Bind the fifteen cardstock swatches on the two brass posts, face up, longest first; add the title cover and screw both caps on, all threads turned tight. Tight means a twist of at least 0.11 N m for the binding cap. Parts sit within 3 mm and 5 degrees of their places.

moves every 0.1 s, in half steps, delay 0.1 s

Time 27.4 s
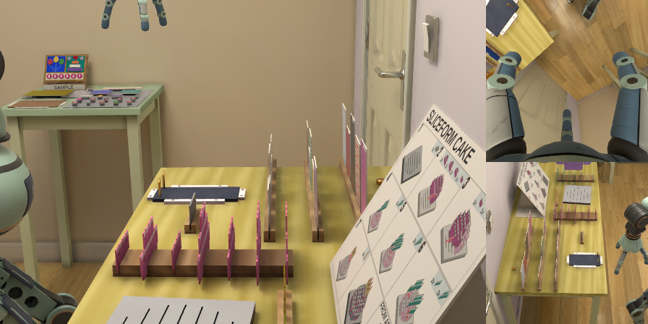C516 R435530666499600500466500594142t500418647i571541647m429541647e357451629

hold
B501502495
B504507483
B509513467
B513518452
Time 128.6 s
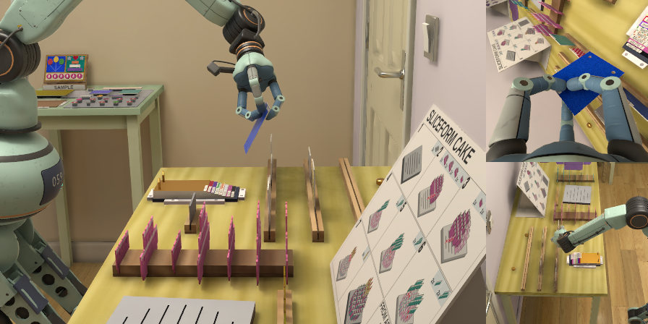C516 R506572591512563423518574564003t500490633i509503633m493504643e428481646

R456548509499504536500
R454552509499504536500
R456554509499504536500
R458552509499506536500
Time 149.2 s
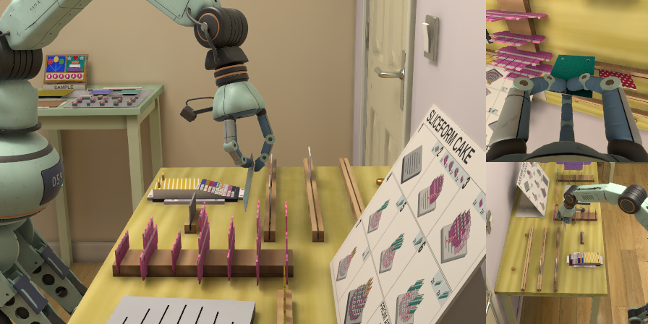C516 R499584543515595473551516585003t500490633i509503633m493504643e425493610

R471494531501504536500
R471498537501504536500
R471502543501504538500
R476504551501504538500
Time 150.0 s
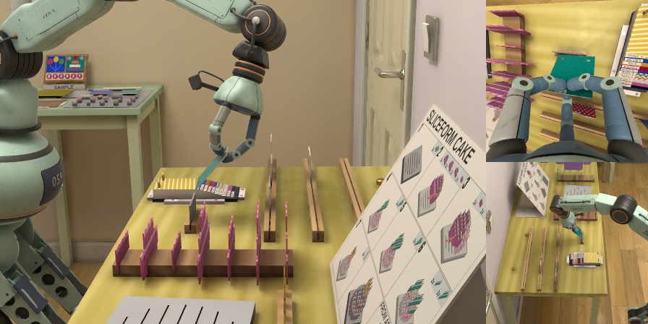C516 R486585562463589474540541582003t500490633i509503633m493504643e434502617

R482524571501502536500
R482528575501504536500
R482532577503504536500
R484534579503502536500
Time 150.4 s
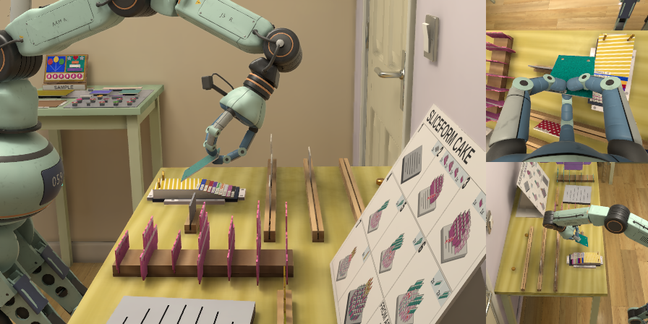C516 R481590579440576475530550581003t500490633i509503633m493504643e441510623

R484538577501502534500
R480542569501502534500
R482538551501502530500
R487524528501502518500
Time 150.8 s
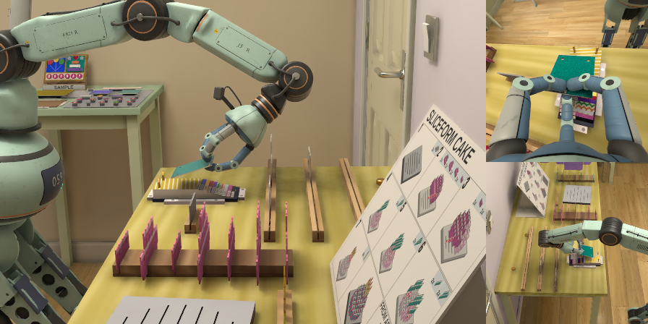C516 R476597594422558476517556581003t500490633i509503633m493504643e448523629

hold
R498500500
hold
R498500500
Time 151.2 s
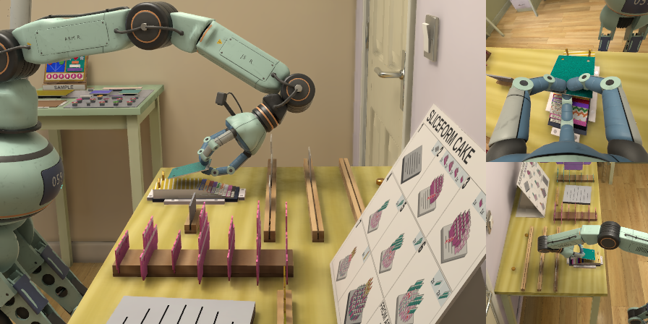C516 R475599596419554477515556581003t500490633i509503633m493504643e449528631

R484498501
R468494501500502500500
R464494501
R468498501500502500500
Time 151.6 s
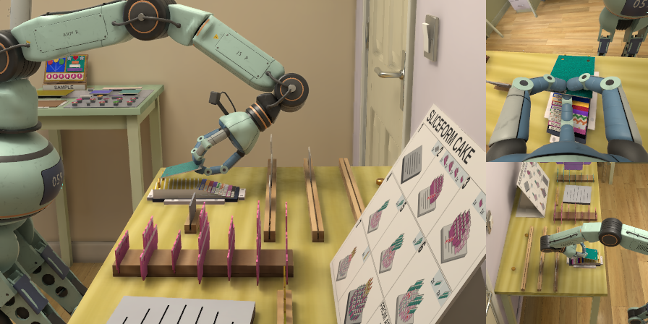C516 R471598596419554477515556581003t500490633i509503633m493504643e448523631

R480500501
hold
hold
hold
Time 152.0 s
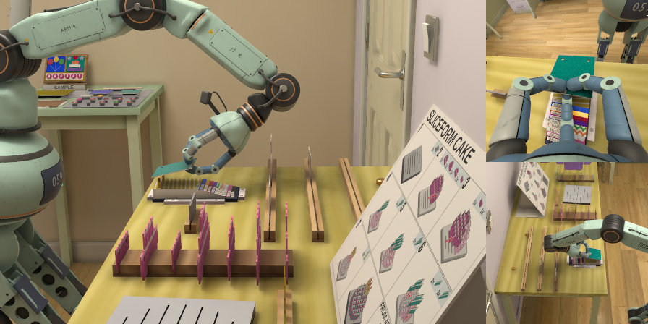C516 R467598597419554478516556581003t500490633i509503633m493504643e446518630

hold
R502504500
R502508498
R502508498
R500508500
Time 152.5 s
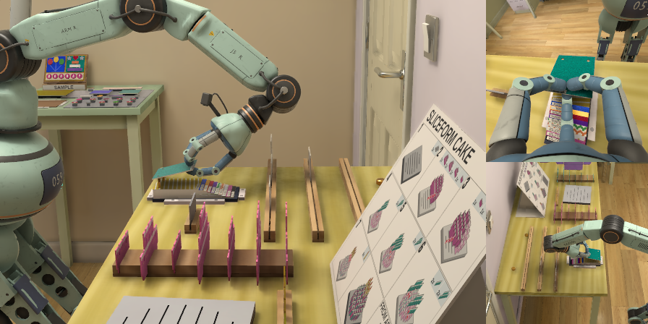C516 R467599596419554478516556581003t500490633i509503633m493504643e447519630

R500510500
R500510500
hold
hold
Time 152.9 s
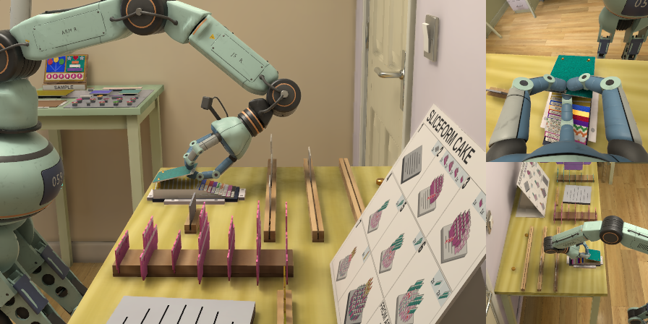C516 R467601596419554478516556581003t500490633i509503633m493504643e447520630

hold
Rm496502500
hold
Rm496502500
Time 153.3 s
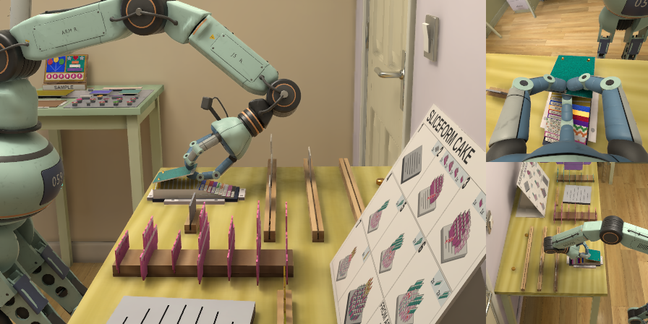C516 R467601596419554478516556581004t500491633i509504633m491505643e447520630

Rm496502500
Rm495503501
Rm496502502
Rm499501502
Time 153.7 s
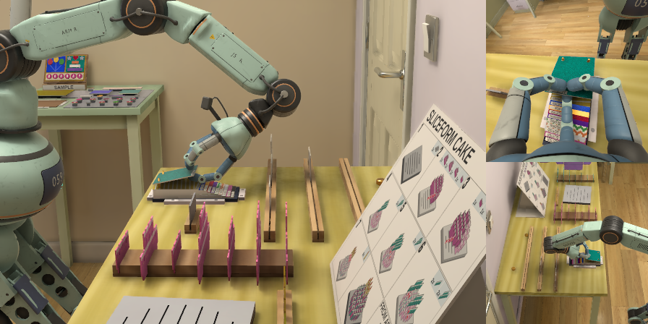C516 R467601596419554478516556581007t500491633i508504633m486508644e447520630

hold
Rm500500501
Rm500500501
hold
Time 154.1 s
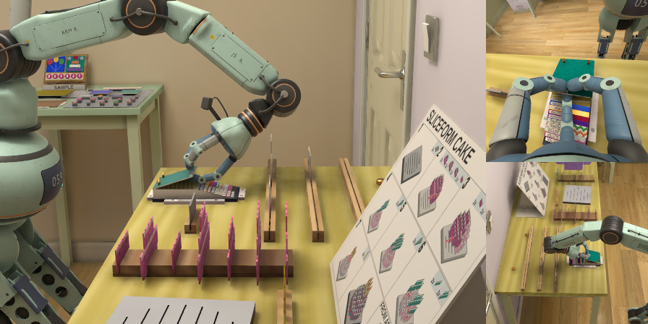C516 R467601596419554478516556581008t500491633i508504633m485509646e447520630

hold
R510500500
R522500499
R528500499
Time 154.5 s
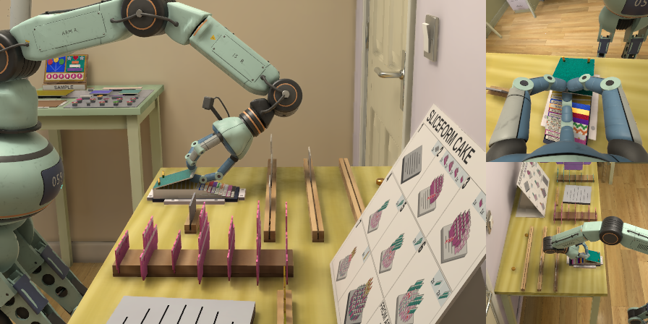C516 R469601596419554478516556581008t500491633i508504633m485509646e447521630

R528498499
R518490501500498488500
R508482506497496474500
R504476514497496466500
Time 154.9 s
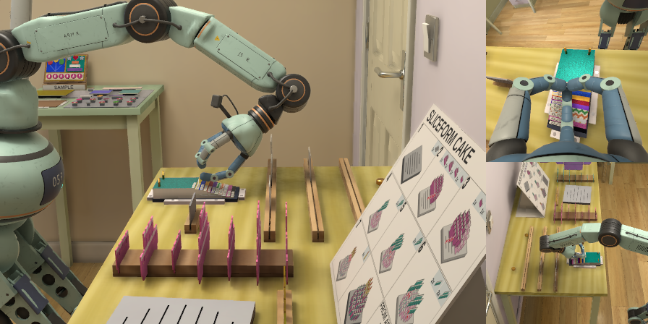C516 R474600596423559477518556581008t500491633i508504633m485509646e448524630

R505478520497498462500
R509480522495498462500
R511482526495498462500
R511484530497498464500
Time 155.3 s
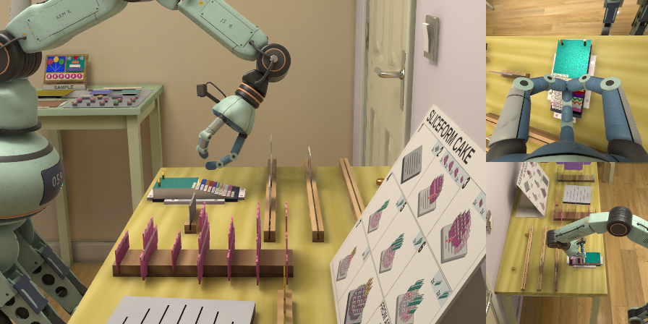C516 R476596601442577473531552580008t500491633i508504633m485509646e441503634

R513484530497496464500
R517486529495496464500
R519486531495498464500
R521488535497496464500
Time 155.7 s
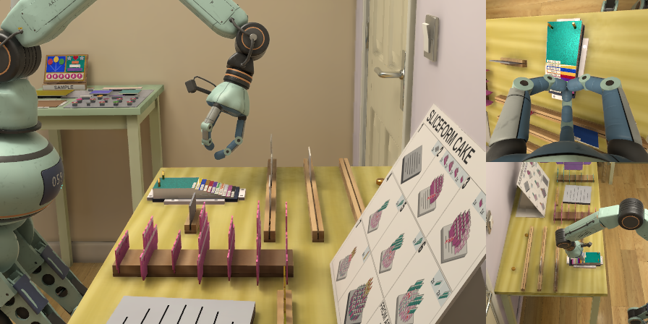C516 R480593607466589469543544579008t500491633i508504633m485509646e433488640

R523488535497496464500
R527488537497496464500
R529488539499496464500
R533488543501494464500
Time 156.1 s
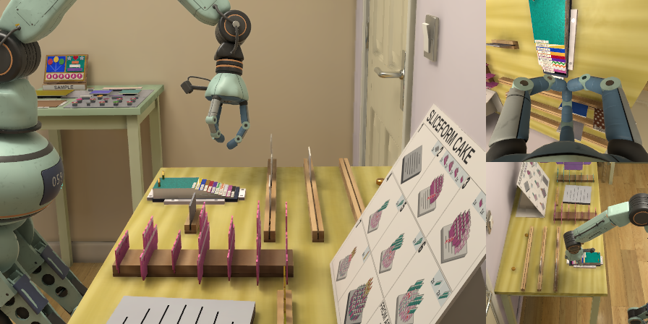C516 R486591615492594466551533580008t500491633i508504633m485509646e424478645

R537486545501494462500
R543488547501494462500
R549490546501492464500
R560494550503490466500
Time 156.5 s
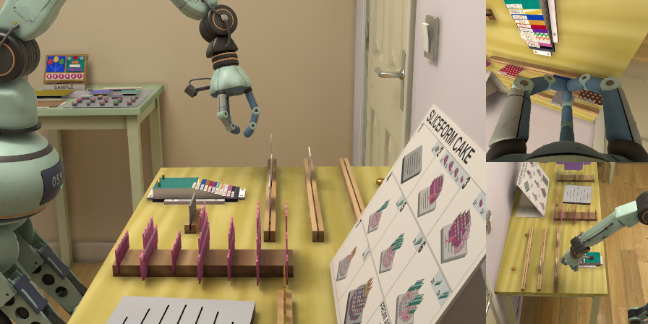C516 R496588625520592467554518582008t500491633i508504633m485509646e418472649

R566500550507490466500
R559514540507490472500
R547524529505490478500
R526520515504494486500
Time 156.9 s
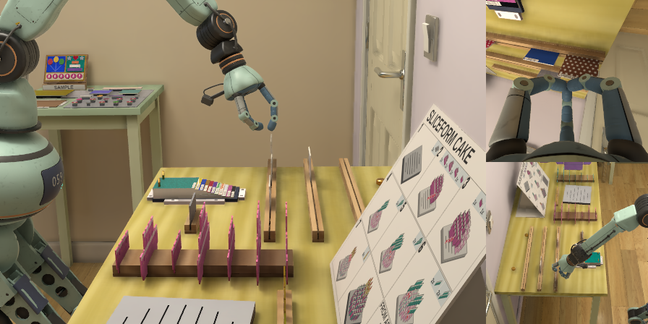C516 R509589635542586473550503586008t500491633i508504633m485509646e420473652

hold
hold
hold
hold
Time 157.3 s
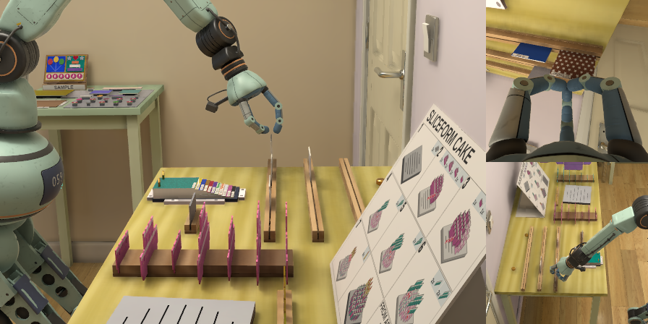C516 R511591636546585475549499587008t500491633i508504633m485509646e422475652

hold
R502516500
R502532500
R504538500
R506530500
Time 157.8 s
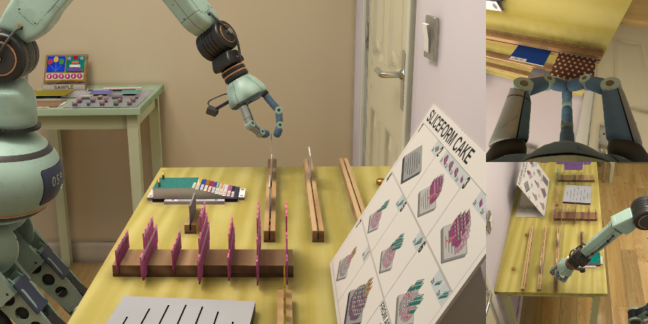C516 R512595636546585475549499587008t500491633i508504633m485509646e424476652

R504516500
hold
R500500500
hold
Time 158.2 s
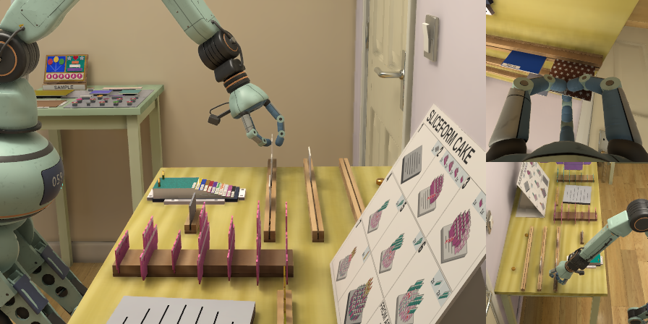C516 R512599636546585475549499587008t500491633i508504633m485509646e426479652

Rm504498500
Rm508495496
Rm509495496
Rm509495495
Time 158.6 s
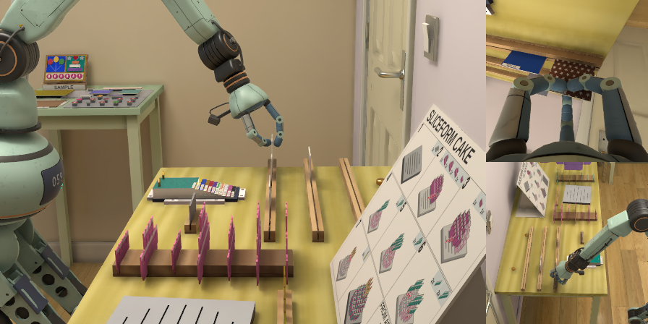C516 R512599636546585475549499587004t500491633i508504633m490506645e426479652

Rm508495496
Rm508495495
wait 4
R500480500
R500458498500500502500
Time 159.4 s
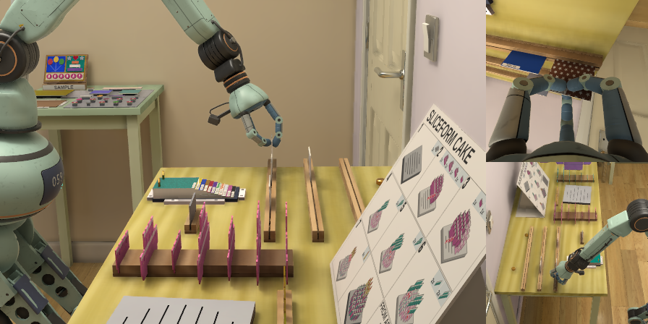C516 R512599636546585475549499587003t500490633i508504632m492504644e426479652

R504442498500502508500
R510436498499502518500
R512428500499502528500
R512420500501502534500
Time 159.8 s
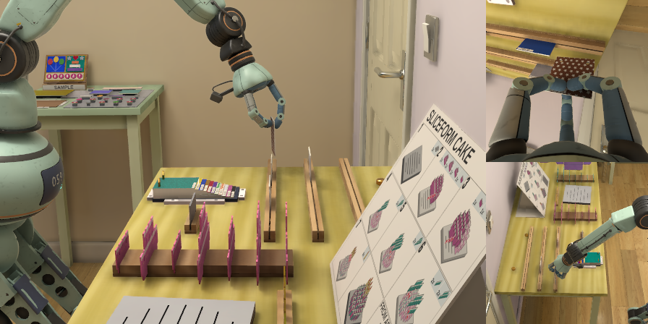C516 R513586636538589473550505586003t500490633i509504633m493504644e422475652

R510422498501502536500
R506436494499504536500
R500454490499504536500
R494472484499504536500
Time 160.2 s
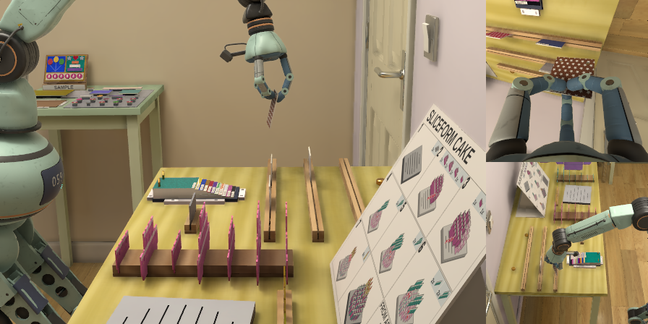C516 R514570635513595473549518585003t500490633i509503633m493504643e424477652

R483494477497504536500
R475516471497504536500
R467536463497504536500
R459550457497504538500
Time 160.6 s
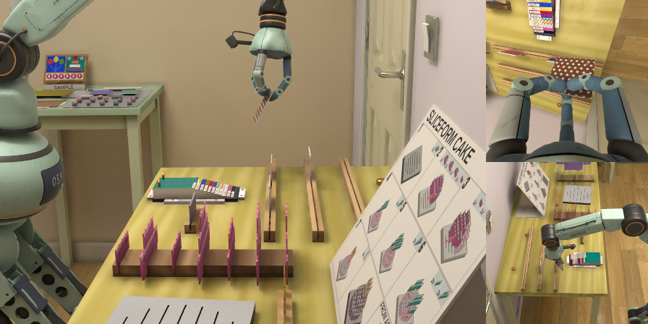C516 R510570630486595472545531584003t500490633i509503633m493504643e433486650

R452560449499504538500
R448566448499504536500
R444566442499504536500
R444560442501504534500
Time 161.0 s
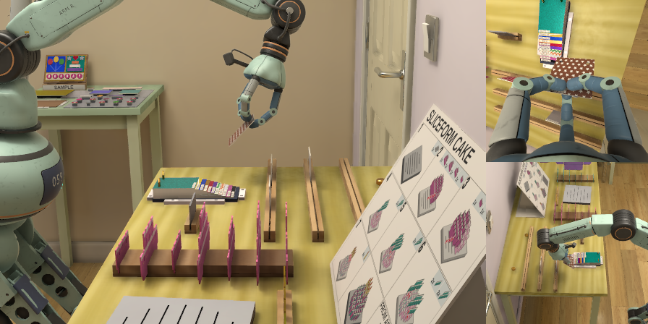C516 R498583619460587472536544582003t500490633i509503633m493504643e440498645

R446552442501504534500
R444546442501504536500
R446538444501506536500
R446532448501506536500
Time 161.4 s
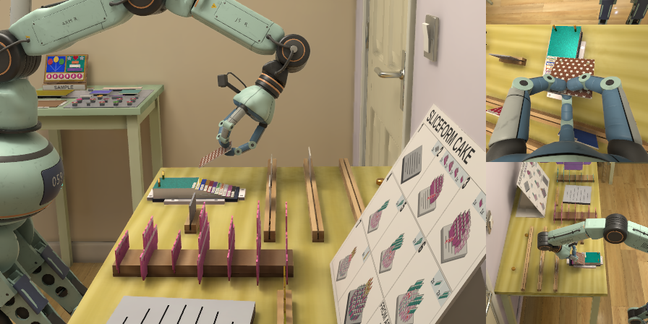C516 R485594606437574474527551582003t500490633i509503633m493504643e445510638

R447530454501504534500
R449526464501504528500
R467516479501502518500
hold
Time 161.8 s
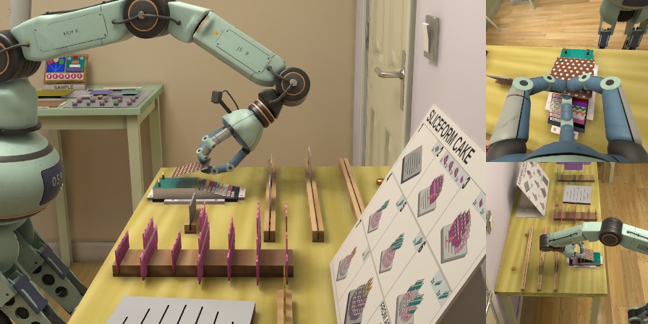C516 R474599597422558478517555582003t500490633i509503633m493504643e448522631

hold
hold
R482496501
R466494501
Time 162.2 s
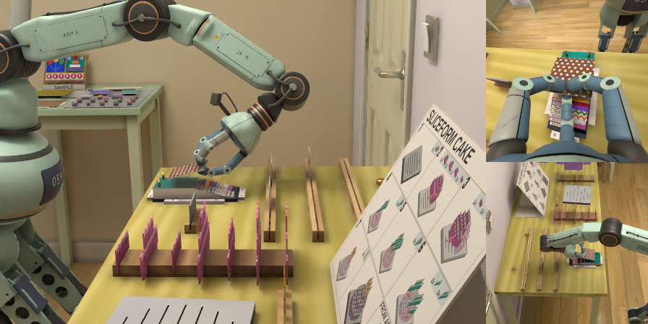C516 R473599596421557477516556582003t500490633i509503633m493504643e448523630

R462494503500502498500
R468496503
R482498501
R494500500
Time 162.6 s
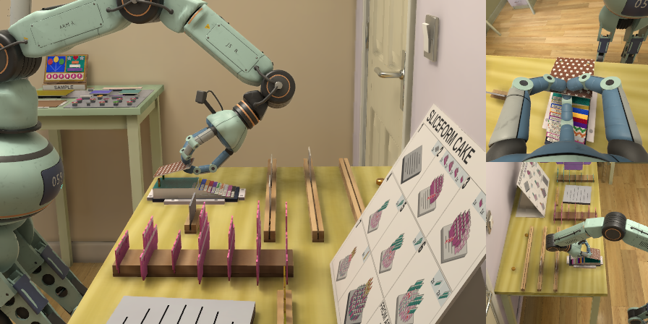C516 R465598597421557478517556581003t500490633i509503633m493504643e445514631

hold
hold
R502504502
R502508502
R502510502
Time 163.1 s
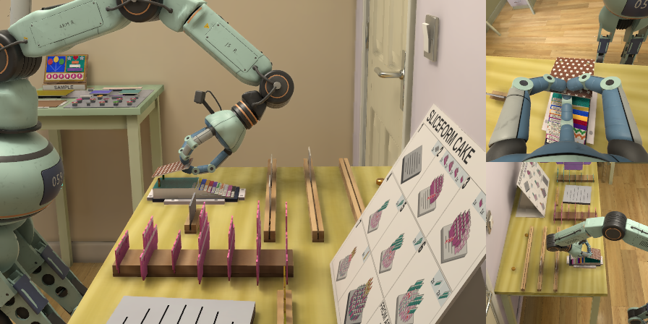C516 R465599597421557478517555581003t500490633i509503633m493504643e445514631

R500510500
R500510500
R500510500
hold
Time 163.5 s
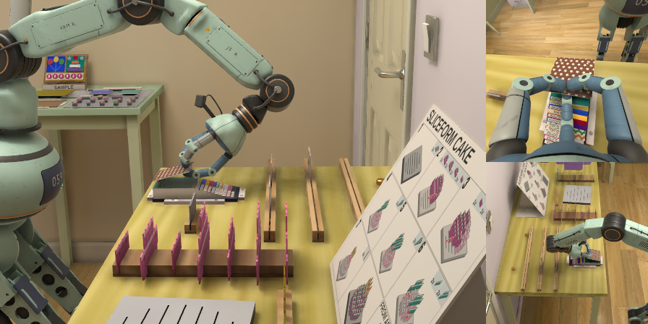C516 R465601597421557478517555581003t500490633i509503633m493504643e446515630

hold
hold
Rm496502500
hold
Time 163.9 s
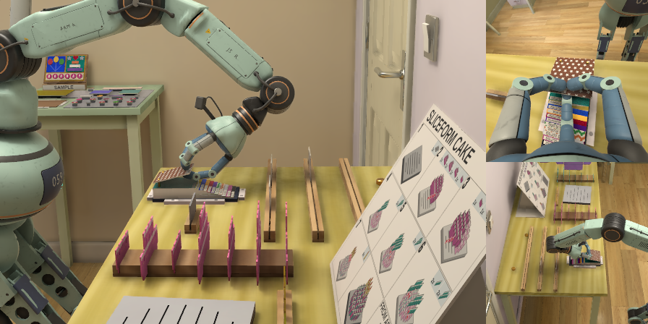C516 R465601597421557478517555581003t500490633i509503633m493504643e446516630

Rm496502500
Rm496502500
Rm495503501
Rm496502502
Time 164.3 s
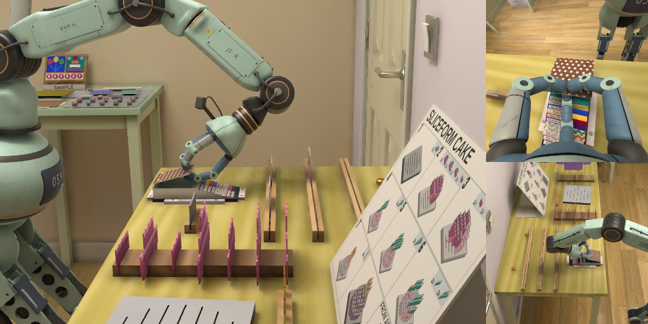C516 R465601597421557478517555581005t500491633i508504633m488506643e446516630

Rm498501502
Rm500500502
Rm501500501
Rm502500501
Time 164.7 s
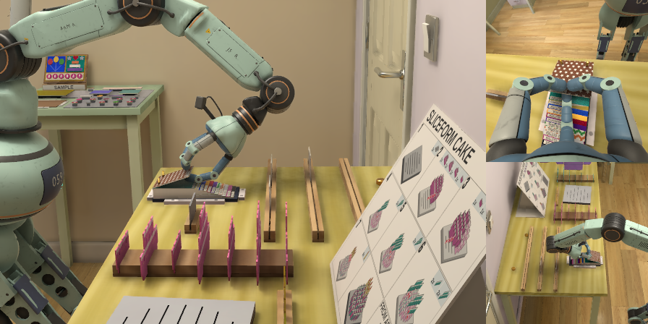C516 R465601597421557478517555581008t500491633i508504633m485508646e446516630

Rm501501501
Rm499501500
R502500500
R512500500m498500500
R522500499
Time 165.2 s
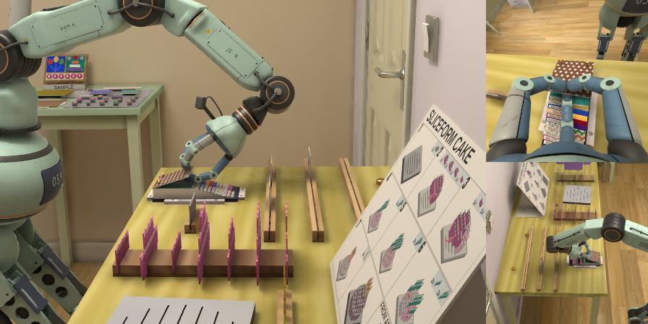C516 R465601597421557478517555581007t500491633i508504633m486509646e446516630

R528500497
R528500497502500498500
R522496499501500484500
R514490502503498470500
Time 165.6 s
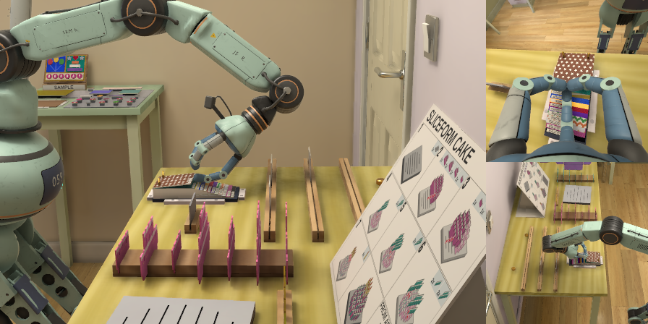C516 R471601597421558478518555582008t500491633i508504633m485508646e447521630

R516484503503498464500
R522486505503498462500
R530486505503498462500
R536486507505498462500
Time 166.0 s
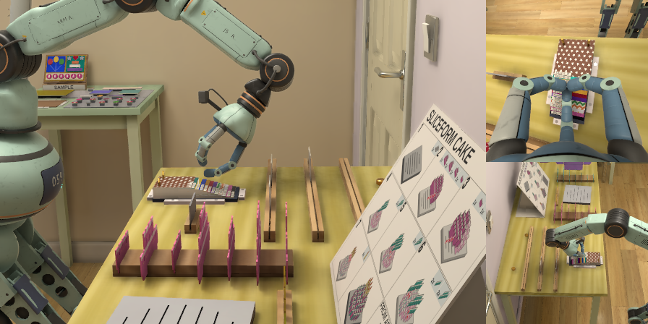C516 R476599597438576479530547583008t500491633i508504633m485508646e442507631

R542486507505500462500
R546486509505500462500
R550484510503498462500
R554484512503498462500
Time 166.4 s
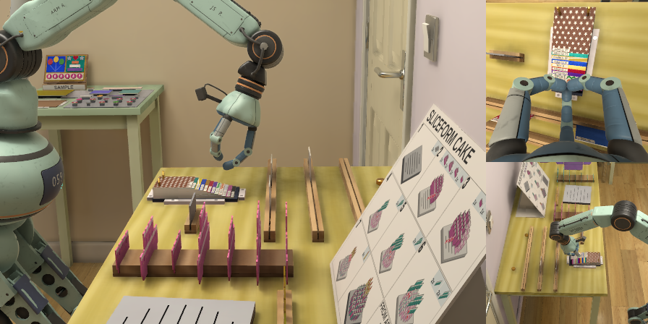C516 R485597599462591481541534585008t500491633i508504633m485508646e437496632

R560484514505498462500
R564484514505498462500
R567482516503500462500
R571482520503500460500
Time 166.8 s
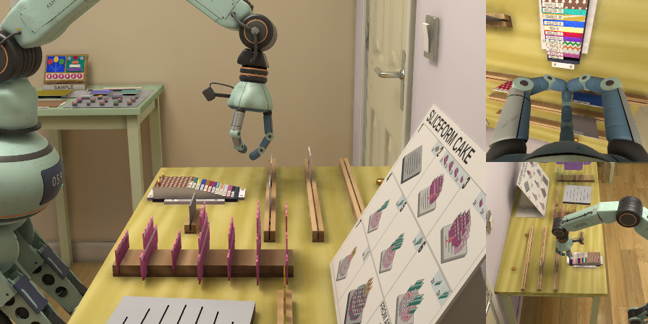C516 R499594602490598484547519586008t500491633i508504633m485508646e433489634

R575484522505500462500
R579484522505500462500
R581488523505500460500
R575494526503500462500
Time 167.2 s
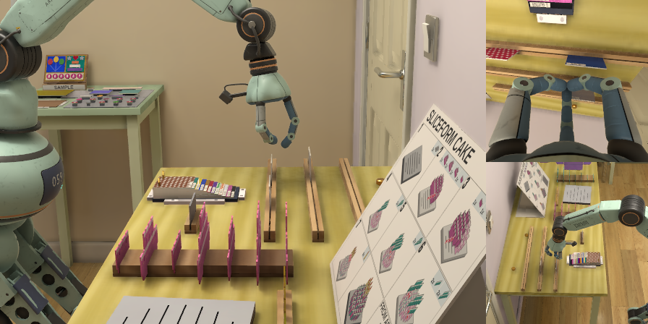C516 R517590607518597487551502586008t500491633i508504633m485508646e431487636

R561512522503500462500
R545528517505500464500
R522522507503500478500
hold
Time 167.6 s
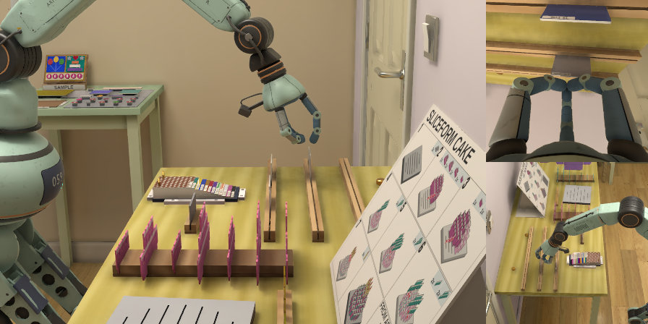C516 R531592612544589490549486586008t500491633i508504632m485508646e432488637

R498504502
hold
R500504500
R500516500
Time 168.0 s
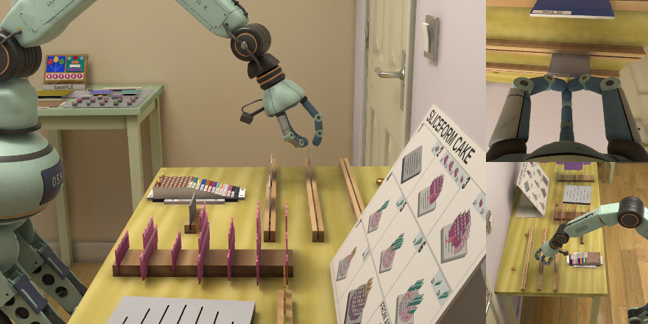C516 R532593612547588490549484586008t500491633i508504632m485508646e432488637

R502530500
R504536500
R504530500
R502518500
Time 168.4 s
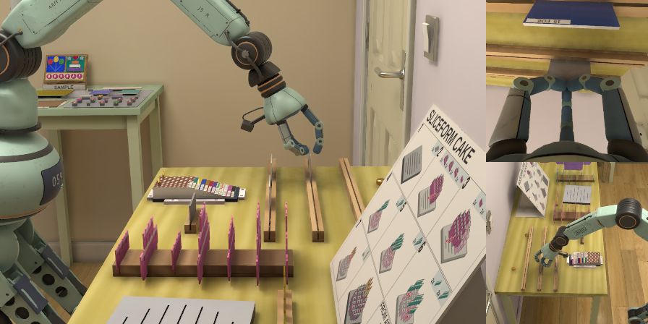C516 R532598612547588490549484586008t500491633i508504632m485508646e434491636

hold
hold
hold
Rm508496496
hold
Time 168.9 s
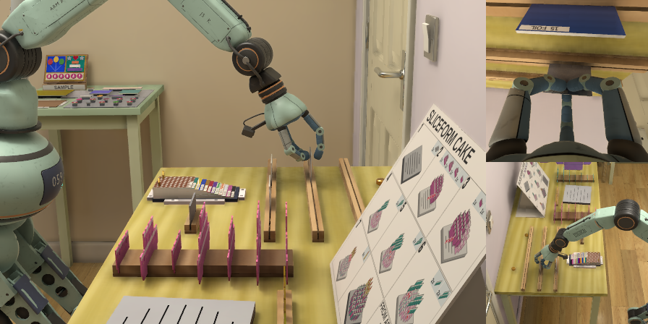C516 R532601612547588490549484586008t500491633i508504632m485508646e435492636

Rm508496497
Rm507496497
hold
Rm507496497
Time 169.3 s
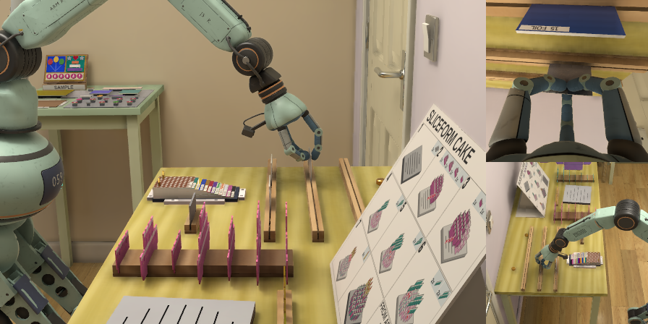C516 R532601612547588490549484586003t500491633i508504632m492505644e435492636

hold
Rm506497497
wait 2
R500480500
R500458500500500502500
R498446498501500516500
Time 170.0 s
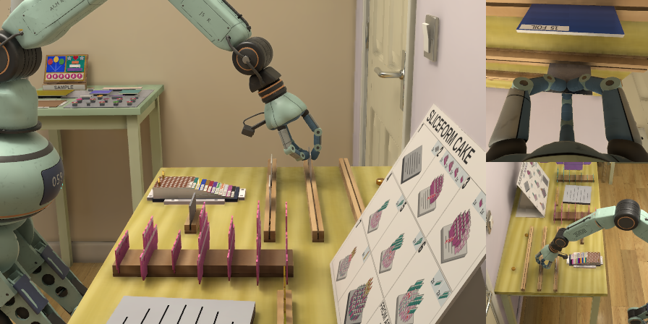C516 R532599612547588490549484586003t500490633i508504633m492505644e435492636

R494450492501500530500
R484452487499502536500
R471460483499502538500
R459466481501502538500
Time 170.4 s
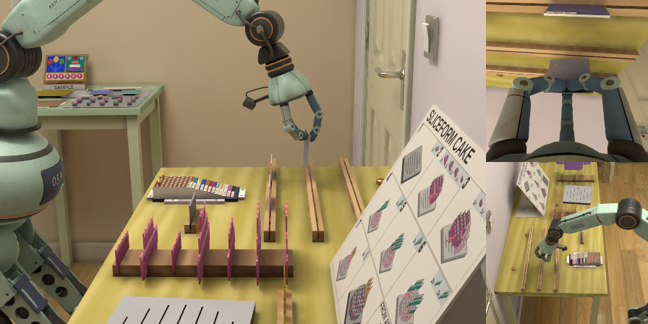C516 R530588611530595490551493585003t500490633i509504633m493505644e434491636

R453476481501502538500
R447482480501502538500
R443490480501502538500
R439496480501502538500
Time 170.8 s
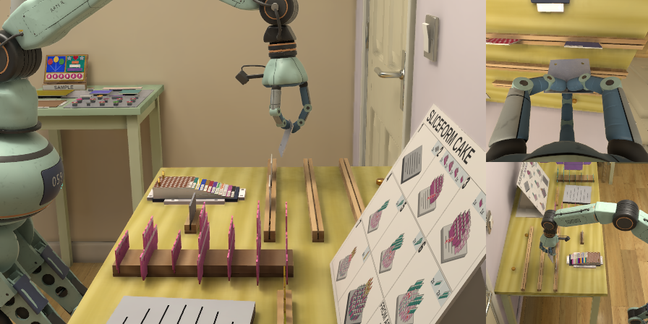C516 R519582606503599490553507585003t500490633i509504633m493505644e436495634

R435504480499502540500
R431510482499504540500
R429516482499504538500
R427522482499504538500
